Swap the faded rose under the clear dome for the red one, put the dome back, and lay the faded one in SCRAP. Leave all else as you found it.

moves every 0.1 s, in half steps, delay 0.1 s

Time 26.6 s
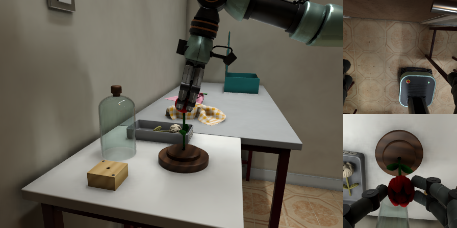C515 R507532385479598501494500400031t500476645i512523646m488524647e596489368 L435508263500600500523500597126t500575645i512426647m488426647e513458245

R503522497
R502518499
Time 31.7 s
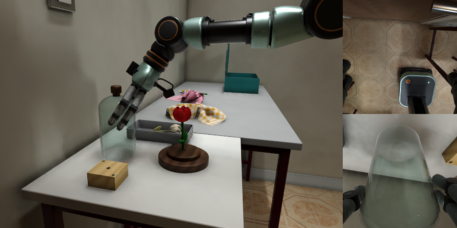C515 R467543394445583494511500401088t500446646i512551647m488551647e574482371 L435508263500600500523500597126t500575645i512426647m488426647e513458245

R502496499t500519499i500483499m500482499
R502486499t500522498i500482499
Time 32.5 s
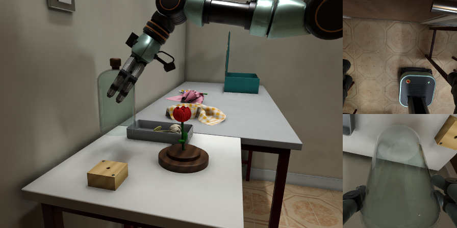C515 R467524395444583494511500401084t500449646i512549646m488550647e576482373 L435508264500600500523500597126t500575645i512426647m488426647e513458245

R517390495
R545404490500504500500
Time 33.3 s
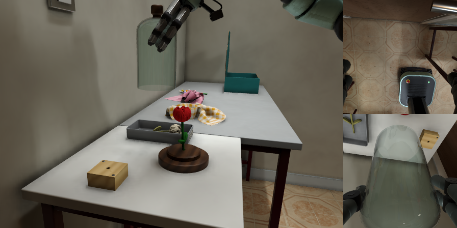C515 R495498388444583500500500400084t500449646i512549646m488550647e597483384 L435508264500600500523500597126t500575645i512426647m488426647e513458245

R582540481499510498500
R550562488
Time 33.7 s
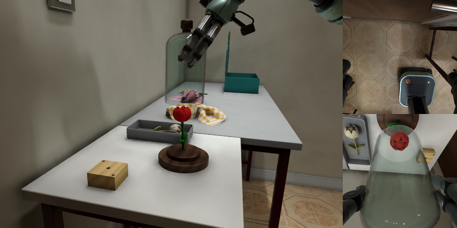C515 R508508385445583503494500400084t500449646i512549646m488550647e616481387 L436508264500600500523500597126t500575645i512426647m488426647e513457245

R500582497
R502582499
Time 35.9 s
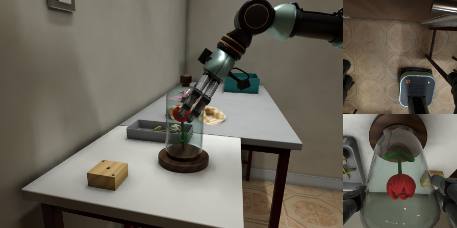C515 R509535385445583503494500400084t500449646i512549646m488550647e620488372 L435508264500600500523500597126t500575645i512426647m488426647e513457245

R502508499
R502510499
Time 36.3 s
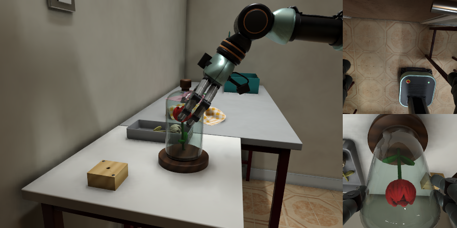C515 R509538385445583503494500400084t500449646i512549646m488550647e620488370 L435508264500600500523500597126t500575645i512426647m488426647e513457245

hold
hold
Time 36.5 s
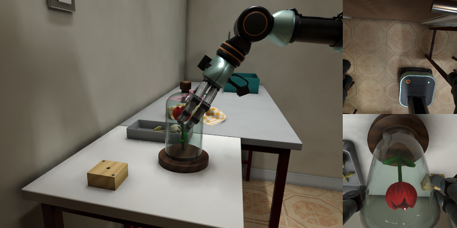C515 R509539385445583503494500400084t500449646i512549646m488550647e620488370 L435508264500600500523500597126t500575645i512426647m488426647e513457245

hold
hold
R502498499
hold
R502500499
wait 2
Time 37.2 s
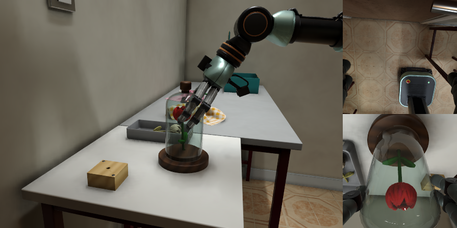C515 R509539385445583503494500400084t500449646i512549646m488550647e620488370 L435508263500600500523500597126t500575645i512426647m488426647e513457245

Rt500515500i500488500m500487500
Rt500504500i500496500m500496500
R503498500t500499500i500501500m500501500
R504496499t500498500i500502500m500502500
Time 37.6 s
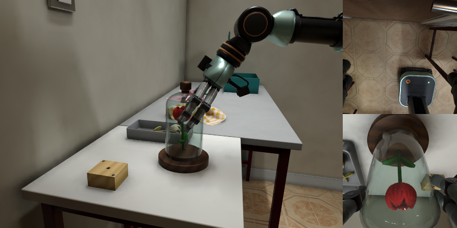C515 R509539385445583503494500400086t500447646i512550646m488550647e620488370 L435508263500600500523500597126t500575645i512426647m488426647e513457245

R510488499t500497500i500503500m500503500
R517476498t500496500i500505500m500504500
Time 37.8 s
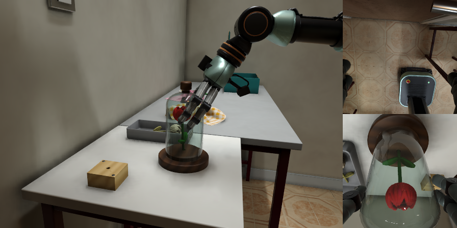C515 R509538385445583503494500400089t500446646i512551646m488552647e620488370 L435508264500600500523500597126t500575645i512426647m488426647e513457245

R530452498t500488500i500512500m500512500
R546430497t500482500i500519500m500519500
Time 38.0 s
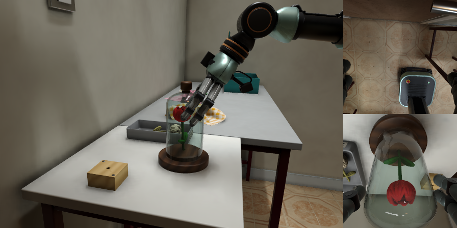C515 R511536385445584503494500400094t500444646i512554647m488554647e622487371 L435508264500600500523500597126t500575645i512426647m488426647e513457245

R557414498t500483500i500517500m500514501
R560412498m500511500
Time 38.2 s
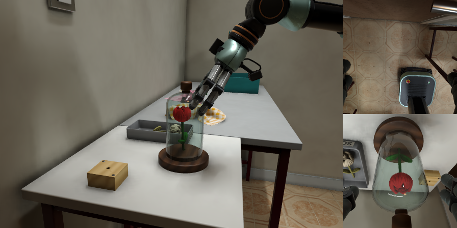C515 R516528385445583503494500400119t500431646i512567647m488567647e626484377 L435508263500600500523500597126t500575645i512426647m488426647e513457245

R553422496i500504500
R543434497500500500500
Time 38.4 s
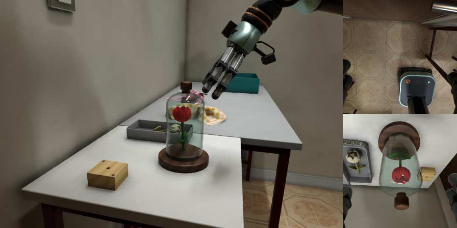C515 R522519384445583503494500400126t500425646i512573647m488573647e632476387 L435508264500600500523500597126t500575645i512426647m488426647e513457245

R534446497
R529458496
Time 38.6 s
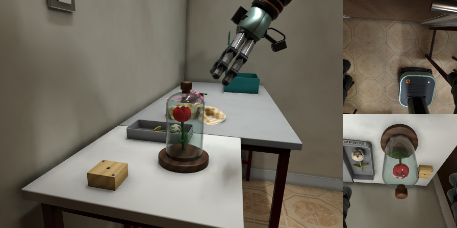C515 R526512384445583503494500400126t500424646i512574647m488575647e635466398 L435508264500600500523500597126t500575645i512426647m488426647e513457245

R520470496
hold
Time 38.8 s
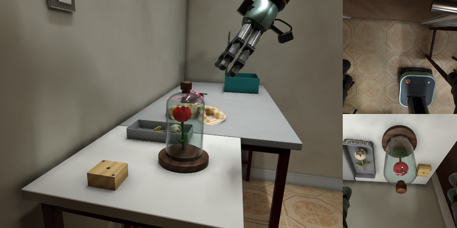C515 R528509384445583503494500400126t500424646i512574647m488575647e635454408 L435508264500600500523500597126t500575645i512426647m488426647e513457245

R506494498
hold
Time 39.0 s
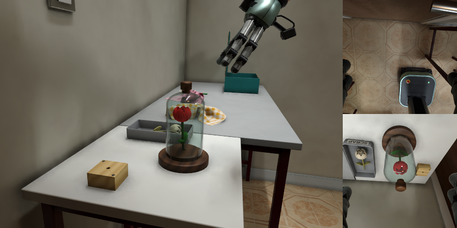C515 R529508384445583503494500400126t500424646i512574647m488575647e634447412 L435508264500600500523500597126t500575645i512426647m488426647e513457245

hold
hold
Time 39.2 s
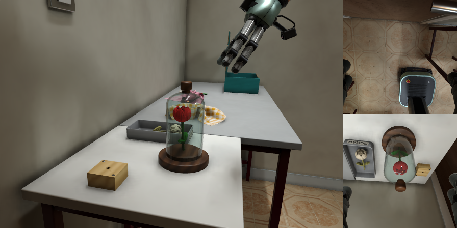C515 R529508384445583503494500400126t500424646i512574647m488575647e634446413 L435508264500600500523500597126t500575645i512426647m488426647e513457245

hold
R503496500
hold
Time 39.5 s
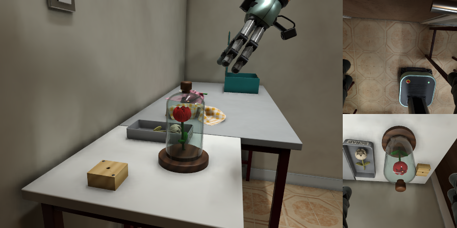C515 R529508384445583503494500400126t500424646i512574647m488575647e634446413 L435508264500600500523500597126t500575645i512426647m488426647e513457245

hold
hold
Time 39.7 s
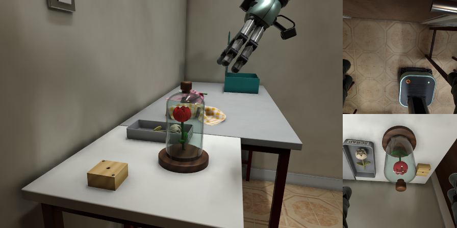C515 R529508384445583503494500400126t500424646i512574647m488575647e633445413 L435508264500600500523500597126t500575645i512426647m488426647e513457245

hold
hold
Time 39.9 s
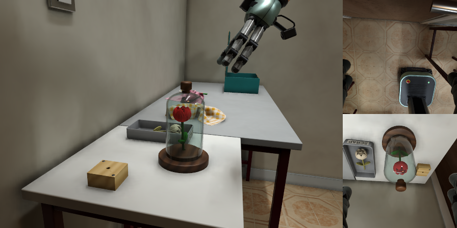C515 R529508384445583503494500400126t500424646i512574647m488575647e633445413 L435508264500600500523500597126t500575645i512426647m488426647e513457245

hold
hold
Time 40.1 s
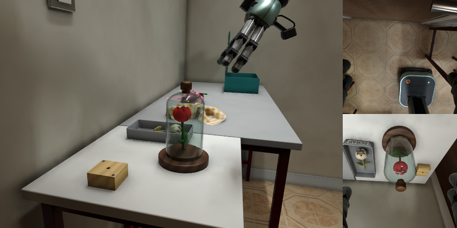C515 R529508384445583503494500400126t500424646i512574647m488575647e633445413 L435508264500600500523500597126t500575645i512426647m488426647e513457245

hold
hold
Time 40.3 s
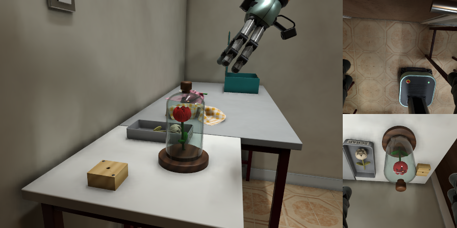C515 R529508384445583503494500400126t500424646i512574647m488575647e633445413 L435508264500600500523500597126t500575645i512426647m488426647e513457245

done
